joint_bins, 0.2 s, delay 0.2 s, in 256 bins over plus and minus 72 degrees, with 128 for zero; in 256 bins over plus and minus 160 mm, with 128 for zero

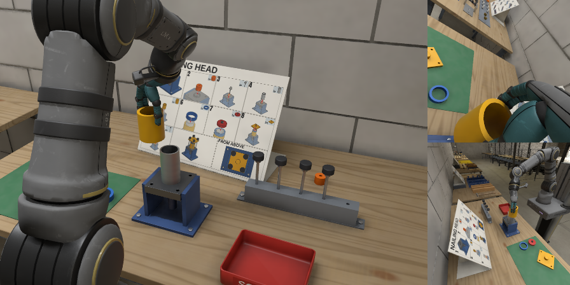R joints -7 18 3 96 36 46 -67, 511 162 247, -1 0 -100, 56 83 -1, 51, tips 12 7 105, 20 70 105, 6 70 105. Torso joints 568. Base. Camera -174 -268 605, 82 33 -47, 38 -92 0

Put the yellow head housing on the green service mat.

125 142 131 120 128 123 125 113 128 128 128 128 128 128 128 128 128 128 128 128 128
